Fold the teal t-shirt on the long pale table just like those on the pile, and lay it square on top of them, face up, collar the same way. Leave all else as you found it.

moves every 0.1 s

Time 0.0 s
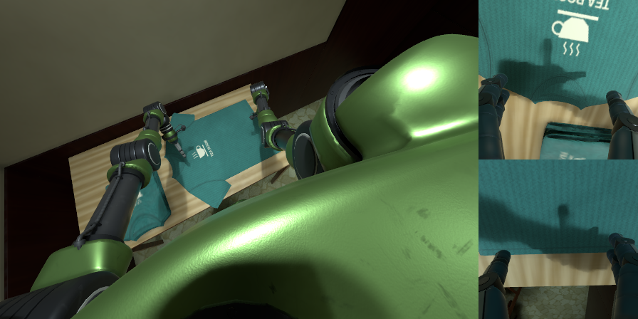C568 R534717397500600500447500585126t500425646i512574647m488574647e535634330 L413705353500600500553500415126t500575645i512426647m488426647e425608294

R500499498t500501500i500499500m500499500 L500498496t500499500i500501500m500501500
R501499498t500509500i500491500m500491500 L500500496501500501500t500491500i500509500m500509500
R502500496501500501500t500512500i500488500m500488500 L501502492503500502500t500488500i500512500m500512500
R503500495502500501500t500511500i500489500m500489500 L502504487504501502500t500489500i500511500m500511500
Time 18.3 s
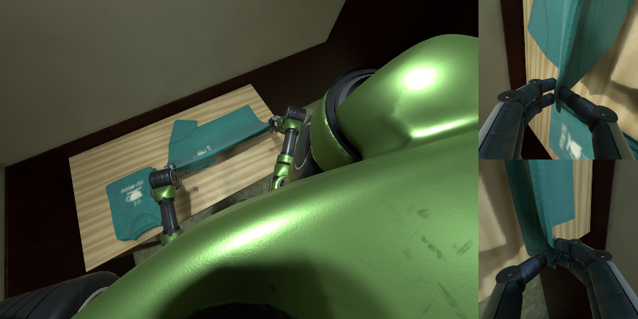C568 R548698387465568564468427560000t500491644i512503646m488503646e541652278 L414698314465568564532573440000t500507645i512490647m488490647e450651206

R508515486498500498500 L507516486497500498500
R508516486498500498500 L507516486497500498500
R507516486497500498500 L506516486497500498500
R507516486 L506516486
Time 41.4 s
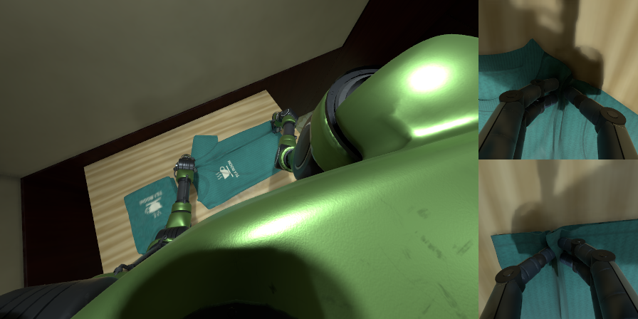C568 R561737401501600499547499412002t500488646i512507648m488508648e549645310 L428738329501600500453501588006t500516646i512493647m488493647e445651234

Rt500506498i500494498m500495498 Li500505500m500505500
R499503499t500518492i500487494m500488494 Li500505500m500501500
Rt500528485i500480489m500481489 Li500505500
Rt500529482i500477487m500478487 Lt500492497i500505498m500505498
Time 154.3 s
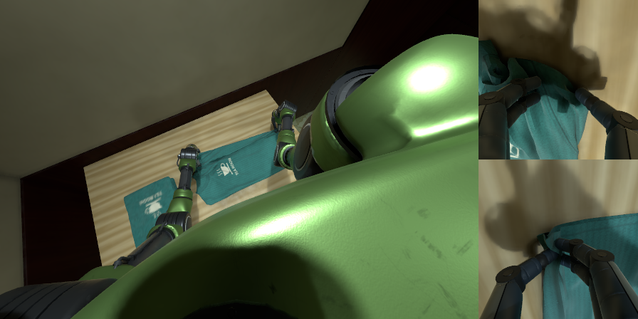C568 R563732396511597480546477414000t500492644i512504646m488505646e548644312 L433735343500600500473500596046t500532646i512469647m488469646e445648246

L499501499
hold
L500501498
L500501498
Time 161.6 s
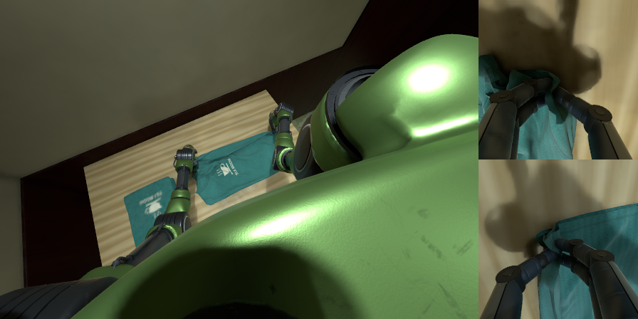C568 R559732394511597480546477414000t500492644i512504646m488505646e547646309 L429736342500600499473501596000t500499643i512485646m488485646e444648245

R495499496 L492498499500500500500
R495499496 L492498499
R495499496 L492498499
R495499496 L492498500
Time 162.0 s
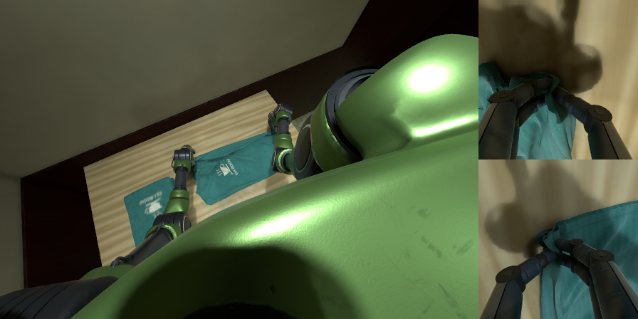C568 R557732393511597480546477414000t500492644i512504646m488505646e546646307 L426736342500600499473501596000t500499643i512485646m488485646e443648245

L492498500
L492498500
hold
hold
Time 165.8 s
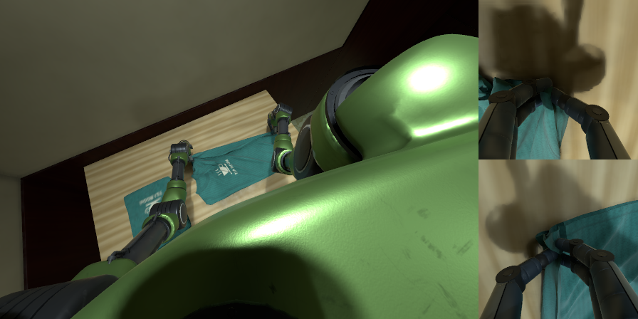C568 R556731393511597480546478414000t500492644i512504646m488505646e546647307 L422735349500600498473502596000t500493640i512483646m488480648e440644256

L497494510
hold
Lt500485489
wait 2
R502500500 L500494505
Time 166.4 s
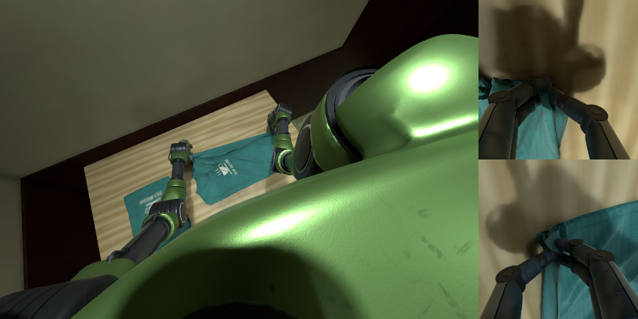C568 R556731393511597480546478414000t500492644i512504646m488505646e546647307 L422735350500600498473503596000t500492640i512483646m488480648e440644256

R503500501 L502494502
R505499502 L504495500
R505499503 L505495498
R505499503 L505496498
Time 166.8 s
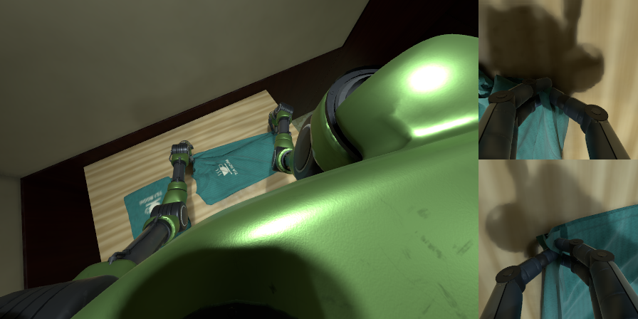C568 R558732394511597480546477414000t500492644i512504646m488505646e546646308 L424735348500600498473502596000t500492640i512483646m488480648e441645254

R505499502 L506496498
R505499502 L506497498
R505499502 L507497498
R505499502 L507498498
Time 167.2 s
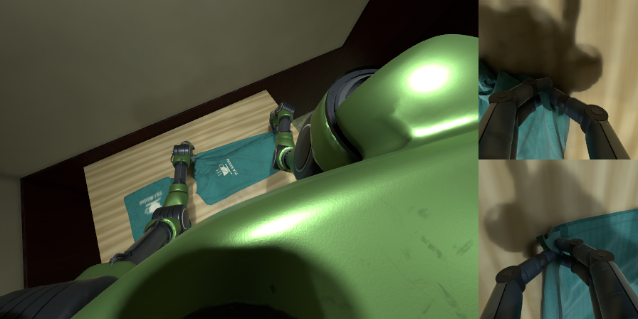C568 R560732394511597480546477414000t500492644i512504646m488505646e547646309 L426734347500600499473501596000t500492640i512484646m488481648e442646251

R505499502 L508498498
R505499502 L508498499
R505499502 L509498500
R505499502 L510499501
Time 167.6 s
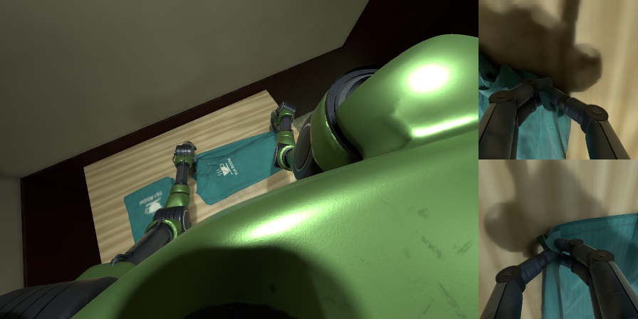C568 R562732395511597480546477414000t500492644i512504646m488505646e548645311 L429734347500600499473501596000t500492640i512484646m488481648e443646250

R505499502 L510499502
hold
hold
hold
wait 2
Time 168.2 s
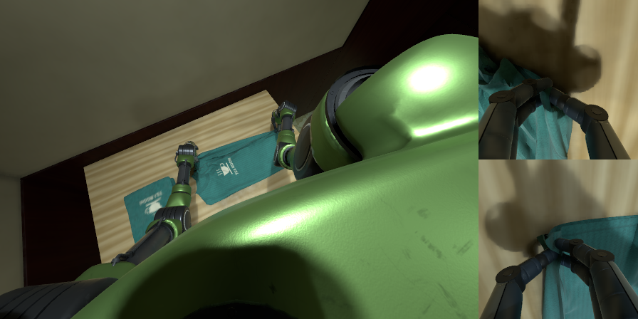C568 R563732396511597480546477414000t500492644i512504646m488505646e548645312 L431734347500600499473501596000t500492640i512484646m488481648e444646251

L500499499500500500500
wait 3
L500498501501500500500
L501497502502500500500t500495496i500512495m500519492
Lt500528508i500487502m500492500
L501497501t500559508i500462502m500466500
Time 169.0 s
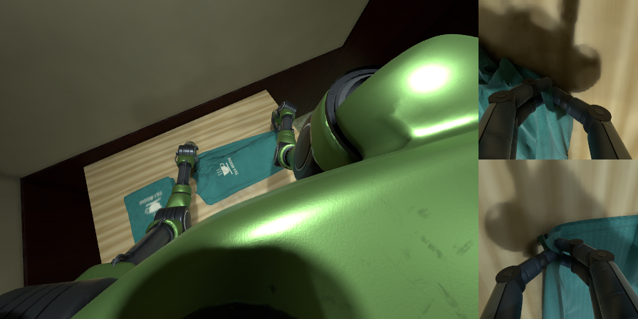C568 R563732396511597480546477414000t500492644i512504646m488505646e548645312 L431734347500600500473500596006t500503643i512480647m488479648e444646250

L500496501t500566505i500460502m500459499
Lt500547499i500463498m500462497
L500498498t500523496i500482497m500482497
L500498498t500508498i500492498
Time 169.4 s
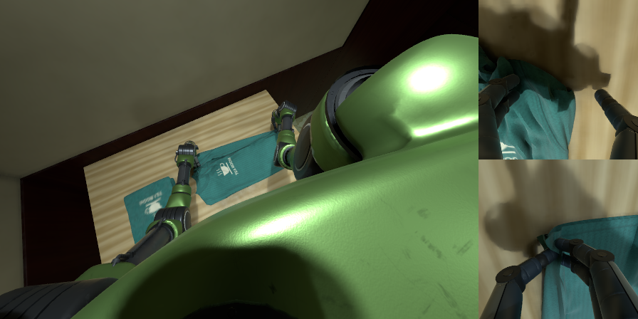C568 R563732396511597480546477414000t500492644i512504646m488505646e548645312 L431733347500600500473500596104t500560646i512440647m488439647e444646250

L500497498
L501495498
L502493498500499500500
L503490498500498500500
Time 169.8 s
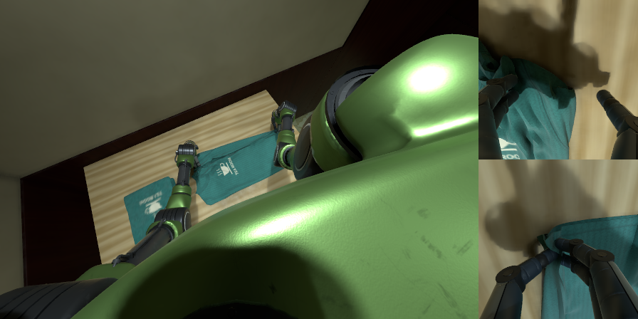C568 R563732396511597480546477414000t500492644i512504646m488505646e548645312 L431732347500600500472500596105t500562645i512439646m488439646e444647249

L504489498500497500500
L505488498
L506488497500497500500
L506489497500497500500
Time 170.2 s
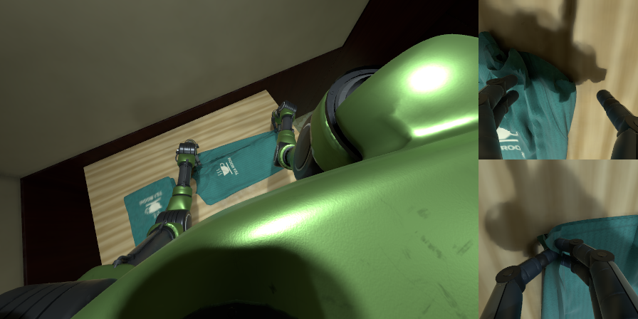C568 R563732396511597480546477414000t500492644i512504646m488505646e548645312 L433728347500600500469500595105t500562645i512439646m488439646e445647247

L506490497500497500500
L507491498501497499500
L508493498501497500500
L509495498500497500500
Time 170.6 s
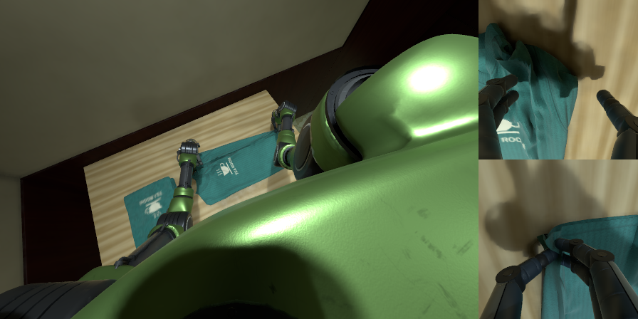C568 R563732396511597480546477414000t500492644i512504646m488505646e548645312 L436725346500600501466499594105t500562645i512439646m488439646e446648246

L511496498500497500500
L513496498500497500500
L515496498500497500500
L516496498500496500500
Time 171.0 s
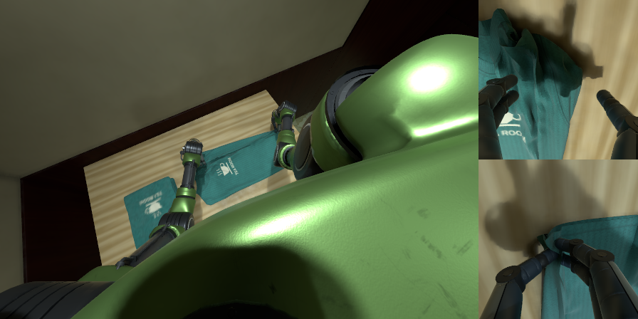C568 R563732396511597480546477414000t500492644i512504646m488505646e548645312 L440724346500600501462499593105t500562645i512439646m488439646e447648245

L517497498500496500500
L517497498501496500500
L517497498501496500500
L517498498
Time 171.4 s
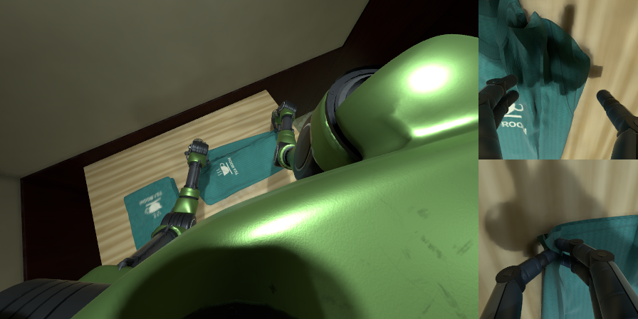C568 R563732396511597480546477414000t500492644i512504646m488505646e548645312 L446723346500600501458499591105t500562645i512439646m488439646e448648245

L516498498500497500500
L515499499500497500500
L514499499500497500500
L513500498500497499500
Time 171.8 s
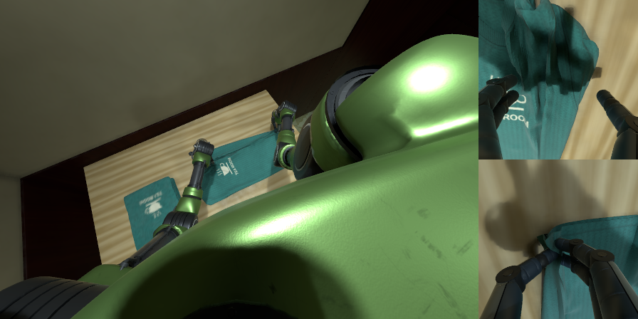C568 R563732396511597480546477414000t500492644i512504646m488505646e548645312 L452723346500600501455499589105t500562645i512439646m488439646e450648245

L512501498
L511502498500498500500
L511502498500498500500
L510503499500498500500
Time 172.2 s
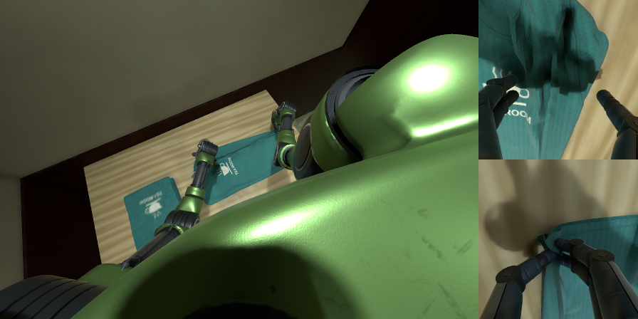C568 R563732396511597480546477414000t500492644i512504646m488505646e548645312 L456724345500600501452499588105t500562645i512439646m488439646e451647246

L510504499500498500500
L509504499500498500500
L506503498
hold
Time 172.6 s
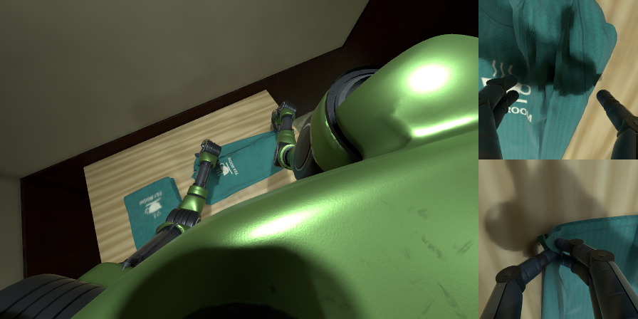C568 R563732396511597480546477414000t500492644i512504646m488505646e548645312 L458725345500600501450499587105t500562645i512439646m488439646e452647247

hold
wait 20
L500502499t500495500i500505500m500506500
L499504500
L499506500t500495500i500505500
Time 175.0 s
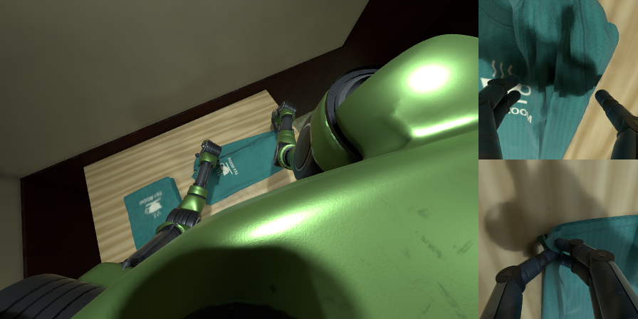C568 R563732396511597480546477414000t500492644i512504646m488505646e548645312 L458726346500600501450499587099t500558645i512442646m488443646e452647248

L499507500t500496501i500503501m500503501
L499507500t500489501i500509501m500509501
L498507500t500496500i500503500m500503500
L498506500500500499500t500492500i500506500m500507500
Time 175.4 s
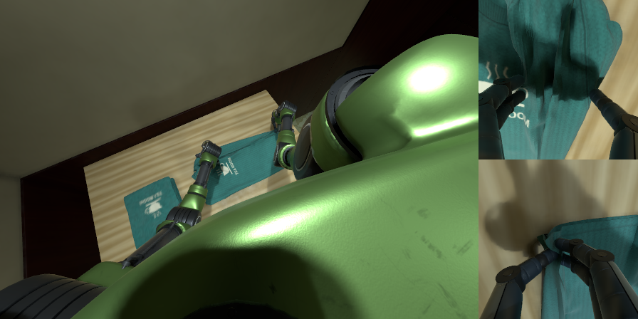C568 R563732396511597480546477414000t500492644i512504646m488505646e548645312 L458729346500600501450499587084t500550646i512449647m488449647e452646249

L498507500t500505499i500497499m500497499
L498507500m500496500
L498507500
L499507500i500498500
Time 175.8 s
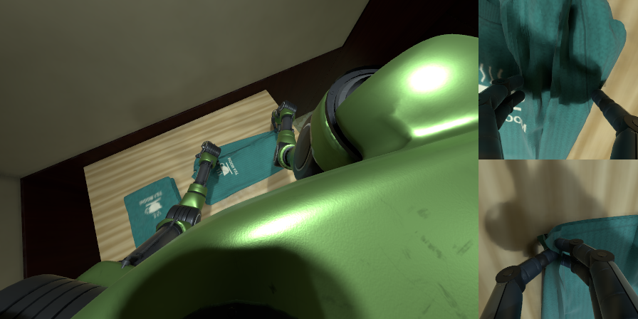C568 R563732396511597480546477414000t500492644i512504646m488505646e548645312 L458732346501600500450500587090t500554645i512447646m488447647e452646251

L499506500
L499506500
L499506500500500500500
hold
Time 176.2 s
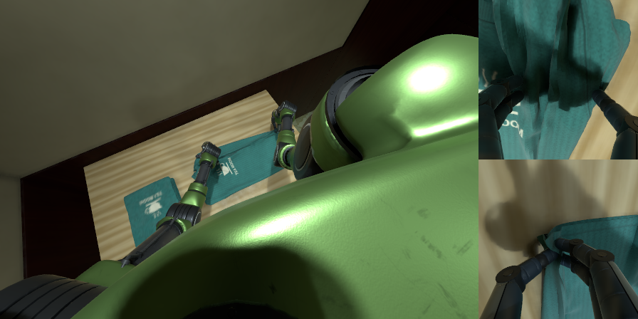C568 R563732396511597480546477414000t500492644i512504646m488505646e548645312 L457734347501600500450500587092t500555645i512446646m488446647e453645252

L499502499
hold
hold
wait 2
L500500499
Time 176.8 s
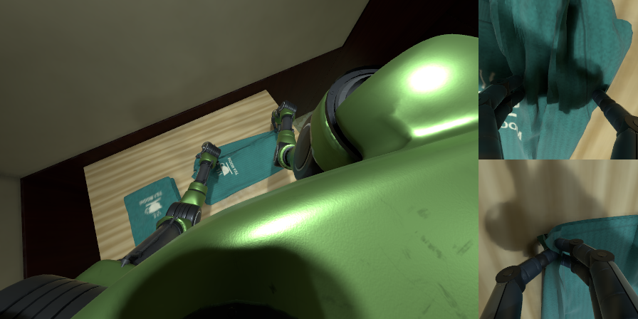C568 R563732396511597480546477414000t500492644i512504646m488505646e548645312 L457735347501600500450500587092t500555645i512446646m488446647e453645253

L500501499
L500502499
L500503499
L500503499
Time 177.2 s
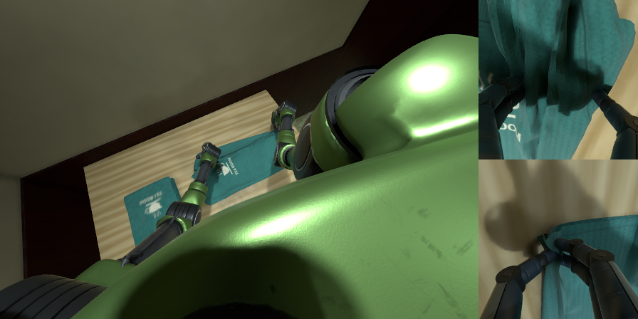C568 R563732396511597480546477414000t500492644i512504646m488505646e548645312 L457736347501600500450500587092t500555645i512446646m488446647e453645253

L500503499
hold
L499501499
L499501499
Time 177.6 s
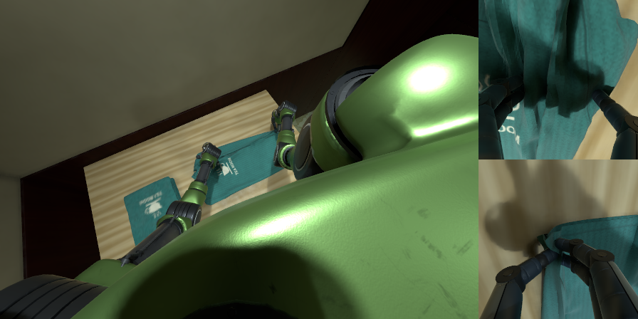C568 R563732396511597480546477414000t500492644i512504646m488505646e548645312 L457737347501600500450500587092t500555645i512446646m488446647e453644254

hold
L500502498
L500502498
L500503498
